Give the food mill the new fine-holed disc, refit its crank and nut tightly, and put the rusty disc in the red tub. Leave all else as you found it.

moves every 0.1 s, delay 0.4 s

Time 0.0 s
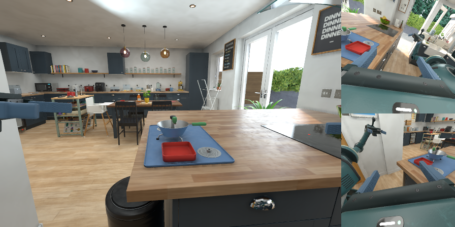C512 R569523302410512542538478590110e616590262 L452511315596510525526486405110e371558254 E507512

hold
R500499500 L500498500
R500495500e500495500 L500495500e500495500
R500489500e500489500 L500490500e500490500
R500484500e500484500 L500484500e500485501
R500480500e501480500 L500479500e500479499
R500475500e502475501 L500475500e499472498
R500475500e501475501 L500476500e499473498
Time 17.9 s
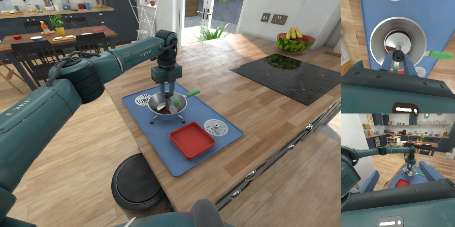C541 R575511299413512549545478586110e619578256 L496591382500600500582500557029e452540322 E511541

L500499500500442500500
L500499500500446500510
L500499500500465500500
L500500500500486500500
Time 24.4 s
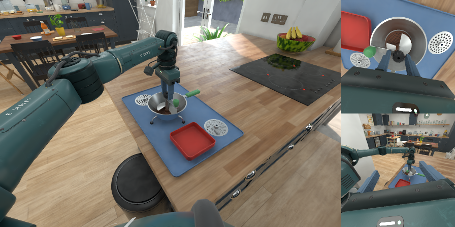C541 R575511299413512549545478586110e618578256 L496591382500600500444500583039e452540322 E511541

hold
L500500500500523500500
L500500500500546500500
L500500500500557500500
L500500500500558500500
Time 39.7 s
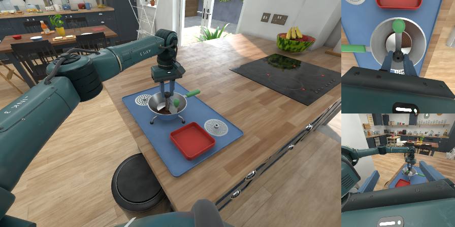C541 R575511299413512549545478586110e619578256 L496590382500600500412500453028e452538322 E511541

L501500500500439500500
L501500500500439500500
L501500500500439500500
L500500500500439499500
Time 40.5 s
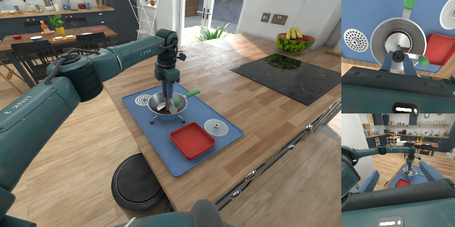C541 R575511299413512549545478586110e619578256 L496590382499600500562500422028e452538322 E511541

L501500500500438499500
L501499501500439499500
L500499501500439499500
L500500500500439499500
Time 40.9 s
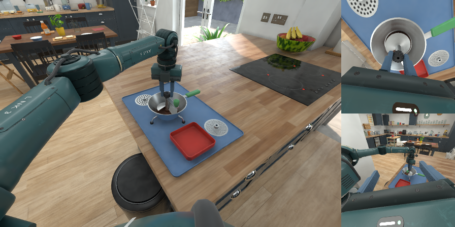C541 R575511299413512549545478586110e619578256 L496590382499600500600501498028e452538322 E511541

L500499500500439500500
L500499500500438500500
L500499500500439500500e499504501
L500499500500439500500
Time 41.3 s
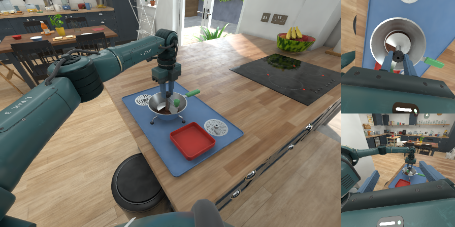C541 R575511299413512549545478586110e618578256 L496590382500600500566500575028e452539322 E511541

L499500500500443500500
L500499501500463500500
L500498500500485500500
L500498500
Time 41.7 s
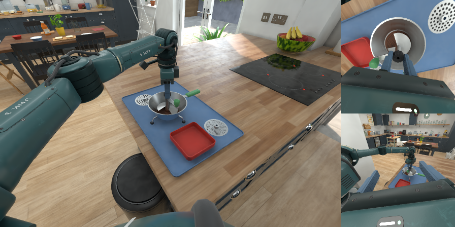C541 R575511299413512549545478586110e619578256 L496590382500600500484500599028e452539322 E511541

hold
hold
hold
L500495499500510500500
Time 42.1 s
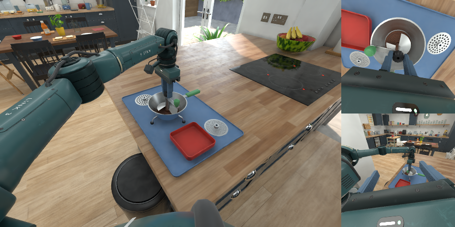C541 R575511299413512549545478586110e619578256 L496589382500600500443500582028e452539322 E511541

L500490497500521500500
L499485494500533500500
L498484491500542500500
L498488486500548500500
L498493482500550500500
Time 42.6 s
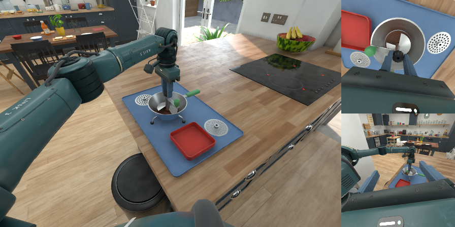C541 R575511299413512549545478586110e619578256 L496589382500600500448500585028e452539322 E511541

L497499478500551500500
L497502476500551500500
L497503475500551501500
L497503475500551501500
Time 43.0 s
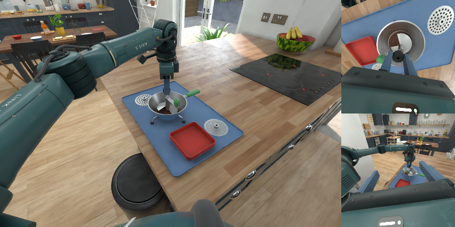C541 R575511299413512549545478586110e619578256 L496583379500600500501500600029e447537322 E511541

L497503475500551501500
L497503475500551500500
L497503475500551500500
L497504475500552501500
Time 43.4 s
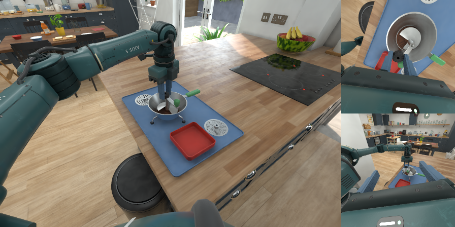C541 R575511299413512548545478586110e619578256 L495583369500600500568500573028e438537322 E511541

L498505475500551501500
L498507475500550501500
L497517475499549501500
L497528476499546501500
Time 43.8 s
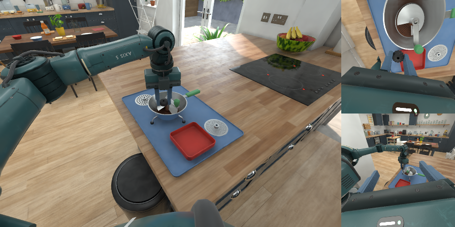C541 R575511299413512548545478586110e619578256 L494585358500600500600500508028e430539320 E511541

L498540482500532500500
L499547488500518499500
L500548493
L500543496500502500500
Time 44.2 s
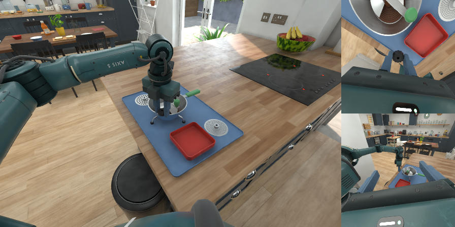C541 R575511299413512548545478586110e619578256 L493588348500600500580501440028e425541319 E511541

L501533498
L500524499
L500516500
L500513500
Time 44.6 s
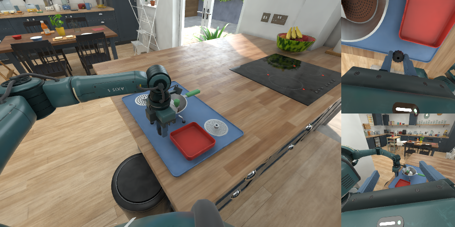C541 R575511299413512548545478586110e619578256 L492607341500600500556500417028e422550317 E511541

L501508500
hold
hold
L500501500
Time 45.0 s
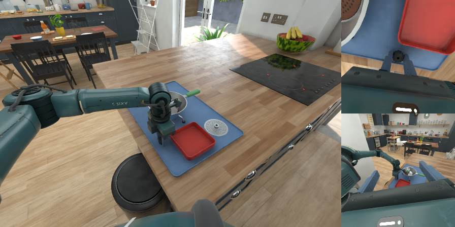C541 R575511299413512549545478586110e619578256 L492618341500600500556500417028e423555317 E511541

L500503500
L500504500
L500500500
hold
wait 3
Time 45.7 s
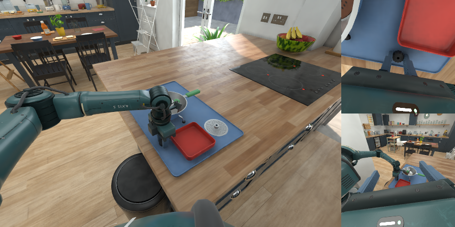C541 R575511300413512549545478586110e619578256 L492620341500600500556500417028e423556317 E511541

hold
L500500500500500500517
hold
hold
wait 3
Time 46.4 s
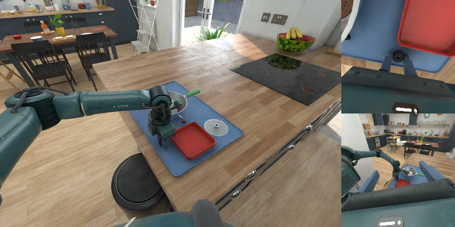C541 R575511299413512548545478586110e619578256 L492620341500600500556500417033e423556317 E511541

L500490500
L499478500
L498464503500504497500
L497457506500509493500
L495454511499516487500
